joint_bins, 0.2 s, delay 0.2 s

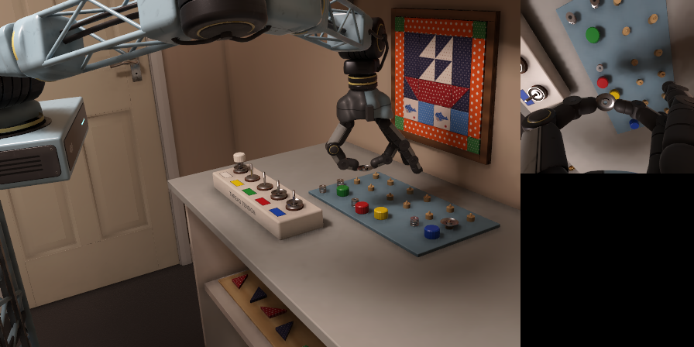R joints 43 76 74 97 -78 73 60, 765 13 116, 2 -1 -100, 99 -16 2, 25, tips 0 -28 158, 30 100 174, 0 21 160, -30 103 173. Torso joints 570. Base. Camera 351 -1066 541, 15 93 -35, 98 -19 -8

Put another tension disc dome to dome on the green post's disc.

126 125 131 152 124 126 129 18 128 128 128 128 128 128 128 128 128 128 128 128 127 128 128 128
